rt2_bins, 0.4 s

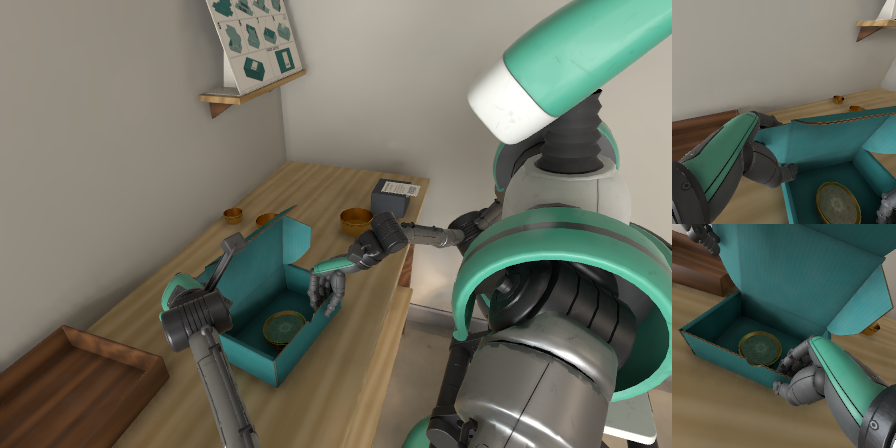R 415 27 56, 3 34 -94, 100 -8 1, 4, tips 15 35 124, 21 56 125, 4 52 125, -13 55 122, -26 59 109. L 538 190 175, 9 -64 -76, -99 1 -13, 50, tips 15 -24 124, 23 -88 126, 4 -91 125, -17 -96 120, -21 -81 111. Base. Camera 129 546 628, 37 -77 -52, -90 -43 -1

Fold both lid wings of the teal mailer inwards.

0 128 128 128 128 128 128 255 129 141 123 127 123 125 128 125 127 128 124 128 129 122 128 128 128 128 128 128 128 116 128 128 128 124 120 126 128 128 128 128 128 128 128 128 128 128 128 128
